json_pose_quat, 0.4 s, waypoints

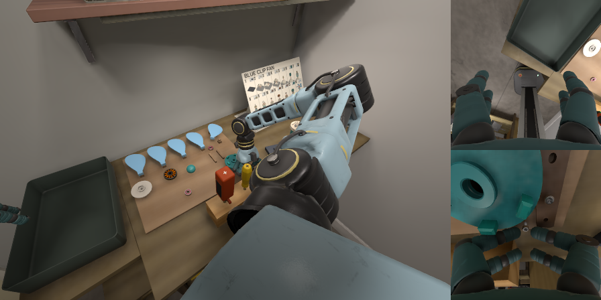R 206 -504 819, -28 19 -94, -57 -82 0, 12, tips 19 -14 109, 19 14 109, -19 14 109, -19 -14 109. L 509 46 1079, 0 0 -100, 0 -100 0, 112, tips 19 66 131, 19 -66 131, -19 -66 131, -19 66 131. Base. Head -62 45. Camera 91 -74 1401, 33 -62 -71, -88 -47 0
{"right": {"position": [0.206, -0.504, 0.819], "rotation": [0.050, -0.940, 0.292, 0.167], "gripper": 0.012, "thumb": [0.019, -0.014, 0.109], "index": [0.019, 0.014, 0.109], "middle": [-0.019, 0.014, 0.109], "ring": [-0.019, -0.014, 0.109]}, "left": {"position": [0.509, 0.046, 1.079], "rotation": [0.001, -1.000, 0.000, 0.001], "gripper": 0.112, "thumb": [0.019, 0.066, 0.131], "index": [0.019, -0.066, 0.131], "middle": [-0.019, -0.066, 0.131], "ring": [-0.019, 0.066, 0.131]}, "base": [0.000, 0.000, 0.000], "head": [-1.081, 0.784]}

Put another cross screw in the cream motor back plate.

{"right": {"position": [0.207, -0.504, 0.819], "gripper": 0.001, "thumb": [0.019, -0.009, 0.109], "index": [0.019, 0.009, 0.109], "middle": [-0.019, 0.009, 0.109], "ring": [-0.019, -0.009, 0.109]}}
